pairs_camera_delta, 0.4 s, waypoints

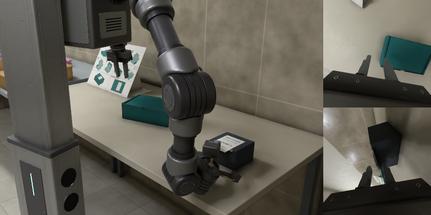R 179 136 1098, 33 -26 91, -5 96 29, 30. L -185 -153 1569, 8 88 48, 88 16 -44, 35. Base. Camera 1353, 0 -94 -34

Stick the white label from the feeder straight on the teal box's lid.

R: position x=+0 y=+0 z=+0 rotation rx=+0.0 ry=-0.5 rz=-0.2 grip=-27 | L: position x=+0 y=+0 z=+0 | base forward=+0 left=+0 turn_left=+0.0
